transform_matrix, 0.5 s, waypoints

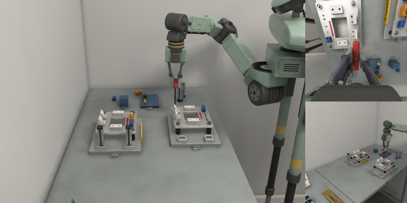R 594 23 169, 0 0 -100, 100 7 0, 14. Base. Camera 527 1350 669, 11 -91 -40, -99 -12 -1
matrix: -0.067 0.998 -0.003 0.594 0.998 0.067 0.003 0.023 0.003 -0.003 -1.000 0.169; gripper: 0.014
base: 0.000 0.000 0.000

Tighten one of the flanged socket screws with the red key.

matrix: -0.704 0.711 0.005 0.595 0.711 0.704 0.002 0.023 -0.002 0.005 -1.000 0.175; gripper: 0.000
